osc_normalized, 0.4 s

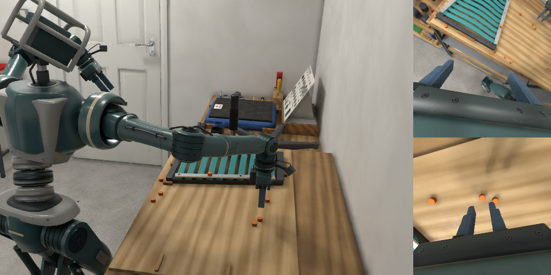R 234 -689 889, -1 0 -100, -97 -25 1, 28. L 323 -37 1160, 26 -54 -80, -86 -51 7, 110. Base. Camera -1011 -1003 1641, 85 36 -38, 40 -92 3

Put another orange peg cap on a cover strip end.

[-0.003, -0.003, -0.150, 0.000, 0.000, 0.000, 0.49, 0.000, 0.000, 0.000, 0.000, 0.000, 0.000, -1.00, 0.000, 0.000, 0.000]
